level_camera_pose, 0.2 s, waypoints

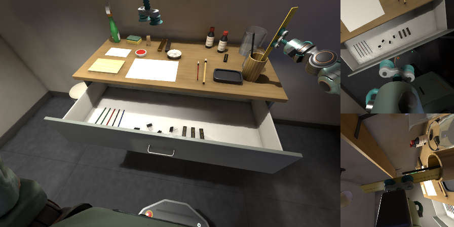R 449 270 626, -40 -7 91, -4 100 6, 0. L -51 135 411, 12 99 0, 68 -8 -73, 40. Camera 718, 0 78 63, 100 0 0
R612567407460493591496600506000 L487534353512599500568492427040

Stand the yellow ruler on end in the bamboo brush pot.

R612569406460493591496600506000
